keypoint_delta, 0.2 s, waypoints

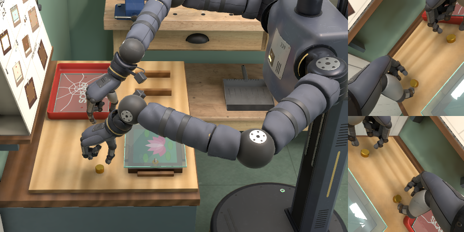R -179 1029 1378, 0 100 0, -89 0 -46, 22, tips 15 21 124, 15 73 125, 6 43 74, -10 40 66, -21 39 60. L -169 1029 1199, 0 100 0, 96 0 -29, 22, tips 15 -21 124, 15 -72 125, 6 -43 74, -10 -40 66, -21 -39 59. Base. Camera 1092, 2 59 81, 100 -3 0

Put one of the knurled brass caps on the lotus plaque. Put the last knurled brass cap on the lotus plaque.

R500526500496500498504500502t500504500i500497500m500500500r500500500l500500500 L500526500496500501504500499t500496500i500503500m500500500r500500500l500500499 B500500500
